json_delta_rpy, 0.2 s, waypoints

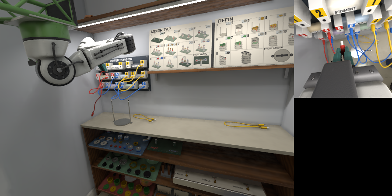R 874 208 441, 58 0 -82, 1 -100 1, 14. Base. Camera -27 -503 476, 90 36 -26, 35 -93 -7

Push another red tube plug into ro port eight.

{"arm": {"position": {"x": 21.5, "y": 7.4, "z": -24.5}, "rotation": {"roll": 0.4, "pitch": -0.5, "yaw": -0.3}, "grip": 0.00}, "base": {"forward": 0.0, "left": 0.2, "turn_left": 0.0}}
